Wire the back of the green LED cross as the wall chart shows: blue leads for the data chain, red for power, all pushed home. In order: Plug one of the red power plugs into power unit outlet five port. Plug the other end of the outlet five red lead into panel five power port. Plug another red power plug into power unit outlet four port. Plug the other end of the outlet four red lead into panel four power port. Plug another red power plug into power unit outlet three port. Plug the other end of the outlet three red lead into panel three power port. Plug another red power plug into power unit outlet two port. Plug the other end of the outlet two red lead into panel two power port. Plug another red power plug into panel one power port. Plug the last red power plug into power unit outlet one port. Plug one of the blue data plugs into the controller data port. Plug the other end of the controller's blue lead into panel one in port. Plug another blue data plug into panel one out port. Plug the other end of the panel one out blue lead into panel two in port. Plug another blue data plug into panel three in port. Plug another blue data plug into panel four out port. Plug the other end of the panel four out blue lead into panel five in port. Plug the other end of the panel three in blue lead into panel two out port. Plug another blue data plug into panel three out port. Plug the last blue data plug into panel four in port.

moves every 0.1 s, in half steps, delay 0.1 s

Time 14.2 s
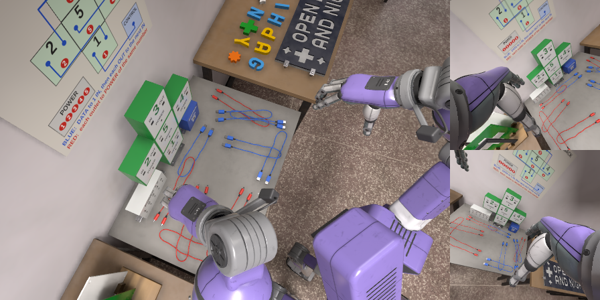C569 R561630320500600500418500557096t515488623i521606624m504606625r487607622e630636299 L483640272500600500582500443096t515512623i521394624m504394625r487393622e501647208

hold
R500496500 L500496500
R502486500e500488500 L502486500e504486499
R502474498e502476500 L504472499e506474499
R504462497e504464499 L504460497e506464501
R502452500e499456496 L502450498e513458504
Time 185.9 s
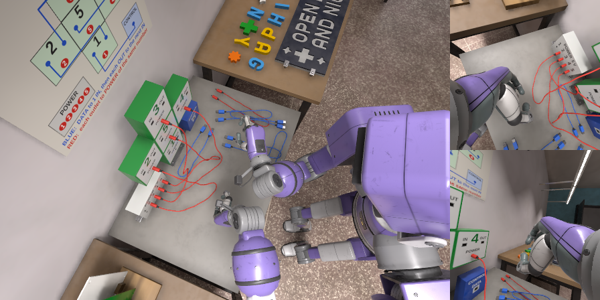C569 R509701346457560567518433572012t517528606i518566608m506544574r490540566e576738323 L494728293490563577541432561012t517472607i517434608m506456574r490460566e529682200

B489515492
B494509495
L498500502
hold
hold
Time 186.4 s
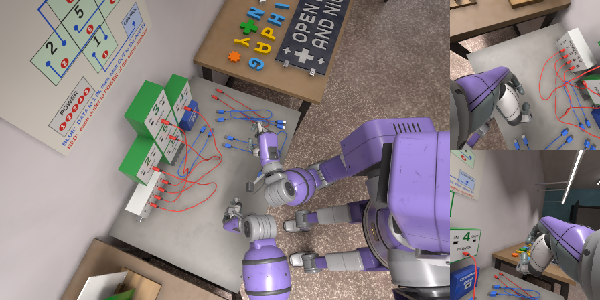C569 R517701342459560568520433571012t517528606i518566608m506544574r490540566e583738318 L501728289492563578543432559012t517472607i517434608m506456574r490460566e533682195

hold
hold
hold
hold
R491504524492502500500 L500504498
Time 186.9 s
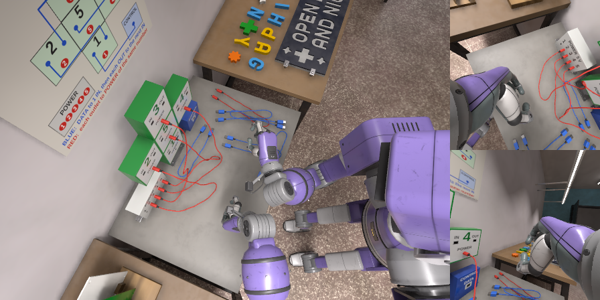C569 R517701343459560568520433571012t517528606i518566608m506544574r490540566e583738318 L500728290492563578543432559012t517472607i517434608m506456574r490460566e533682196

R482506553482502500500 L501510496
R475508577473504497500 L501514496502502500500
R470510592469504496500e456488523 L503518495
R467512600467504497500e449482529 L503518493502502502500
R467510600466502495500e445478530 L503518493502502502500
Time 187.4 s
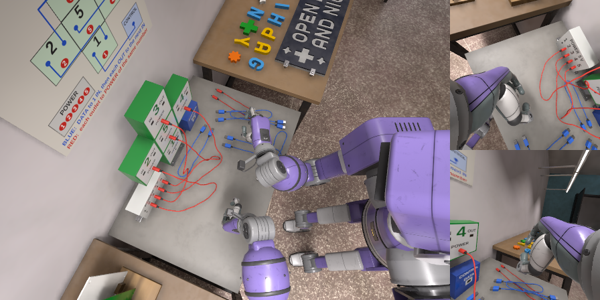C569 R512704357462572558521446581012t517528606i518566608m506544574r490540566e577737320 L501731289493562578543431558012t517472607i517434608m506456574r490460566e534683194

R468510602464502495500e441472530 L501518494504502499500
R466510605464502495500e438466537 L501518494
R466512603464500493500e439460541 L501518494
R468512602466500493500e431454532 L503518495502502500500
R467514600466500493500e429450524 L503518493
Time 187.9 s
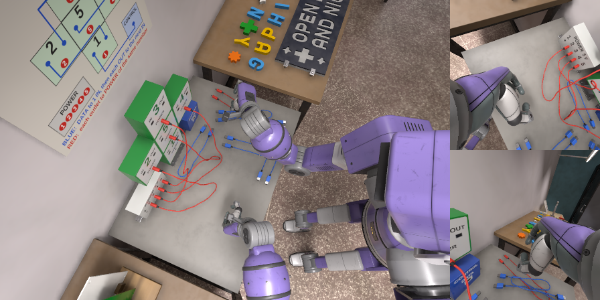C569 R503707382467589533521473594012t517528606i518566608m506544574r490540566e561729329 L501736287494560579544430556012t517472607i517434608m506456574r490460566e535686192

R468522592469500496500 L503518493502502502500
R471538579478504500500 L501512496
R478562562489510504500 L502508498
R483584546498516509500
R484596532502518512500
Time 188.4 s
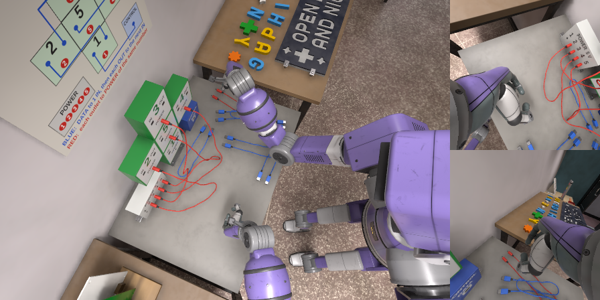C569 R496717404470595511523496597012t517528606i518566608m506544574r490540566e550719336 L502739286495559580545430555012t517472607i517434608m506456574r490460566e537688190

R485602527505520513500
R485602527507522513500 L500500500
R487602527508522511500
R487606527508522511500
R487602527509520513500
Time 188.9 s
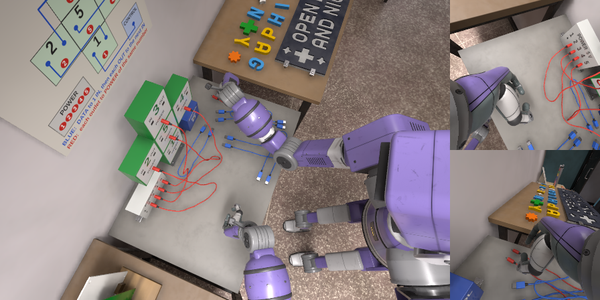C569 R491742412463591520541496591012t517528606i518566608m506544574r490540566e554724333 L502739286495559580545430555012t517472607i517434608m506456574r490460566e537688190

R487592525508518511500
R490572520506514509500
R493548514505510505500
R497524505
R500508500
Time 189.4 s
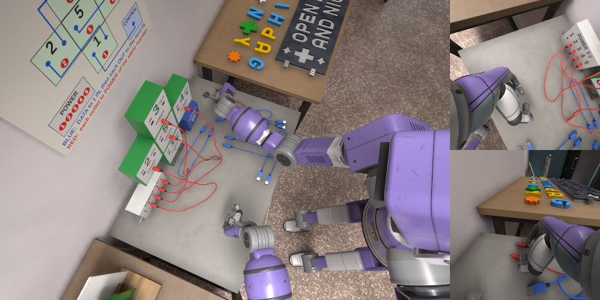C569 R488763418460586531554495584012t517528606i518566608m506544574r490540566e554723335 L502740286495559580545430555012t517472607i517434608m506456574r490460566e537688190

hold
hold
R491516506500502502500
R482534510
R480542510500502500500
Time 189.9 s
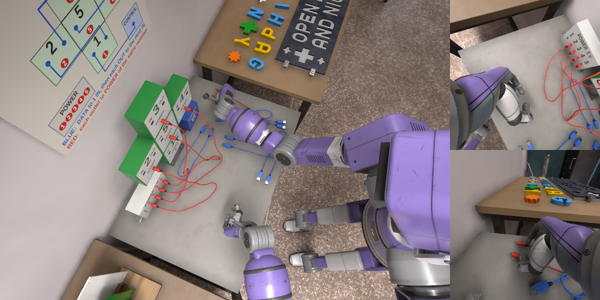C569 R488765418460586532555495584012t517528606i518566608m506544574r490540566e553722336 L502739286495559580545430555012t517472607i517434608m506456574r490460566e537688190

R481540508
R487530505
R490520500
R495510497
R500506498498500500500
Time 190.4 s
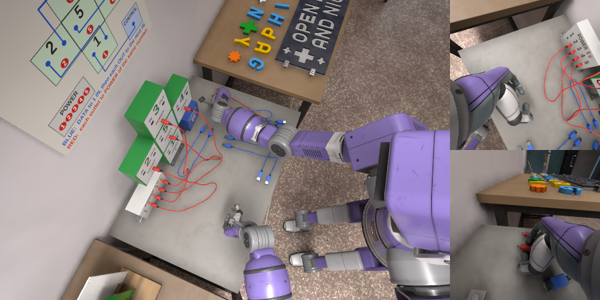C569 R483773420460586532555495583012t517528606i518566608m506544574r490540566e548715341 L502739286495559580545430555012t517472607i517434608m506456574r490460566e537688190

hold
R500504500
hold
Rt499499501m499500501
Rt500504501i500495500
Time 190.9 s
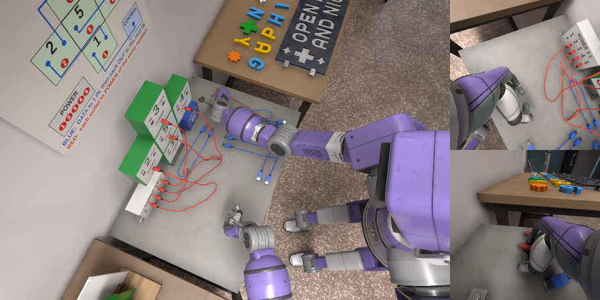C569 R483773420460586532555495583011t518528606i518566608m507544574r490540566e548715341 L502740286495559580545430555012t517472607i517434608m506456574r490460566e537689190

hold
Ri500495500
Rt500503500i500500499
Ri500501500m501500500
Rt499502500
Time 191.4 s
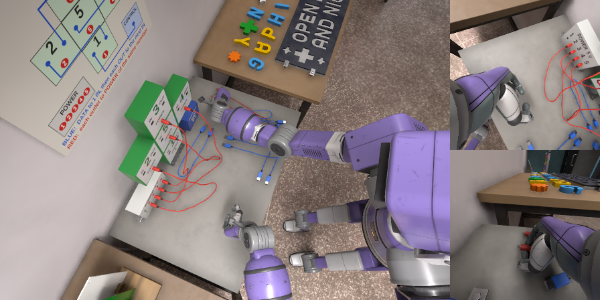C569 R483773420460586532555495583005t518532607i518562608m506543574r490540566e548715341 L502740286495559580545430555012t517472607i517434608m506456574r490460566e537689190

Rt499502500
Rt499503500m500500501
hold
hold
hold
